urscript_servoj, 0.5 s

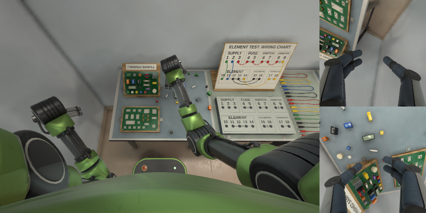R joints -21 17 91 -18 -74 -151, 599 -57 126, -2 1 -100, -99 15 2, 48, tips 0 -33 145, 12 32 147, -12 32 147. L joints 34 -14 140 -25 -98 -104, 355 419 211, 42 -3 -91, -33 93 -18, 48, tips 0 33 145, 12 -32 147, -12 -32 147. Torso joints 686. Base. Head 0 65. Camera 94 1 870, 42 0 -91, 0 -100 0
servoj([-0.3636, 0.2984, 1.5889, -0.3223, -1.2885, -2.6321]) # right
rq_move(158) # right
set_thumb([0.000, -0.033, 0.145]) # right
set_index([0.012, 0.032, 0.147]) # right
set_middle([-0.012, 0.032, 0.147]) # right
servoj([0.5961, -0.2423, 2.4450, -0.4334, -1.7157, -1.8215]) # left
rq_move(158) # left
set_thumb([0.000, 0.033, 0.145]) # left
set_index([0.012, -0.032, 0.147]) # left
set_middle([-0.012, -0.032, 0.147]) # left
set_torso([0.686])
set_base([0.000, 0.000, 0.0000])
set_head([-0.0016, 1.1349])

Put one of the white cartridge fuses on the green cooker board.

servoj([-0.3630, 0.2982, 1.5907, -0.3220, -1.2893, -2.6332]) # right
rq_move(157) # right
set_thumb([0.000, -0.034, 0.145]) # right
servoj([0.5966, -0.2400, 2.4461, -0.4336, -1.7189, -1.8237]) # left
set_torso([0.635])
set_base([0.000, 0.000, -0.0001])
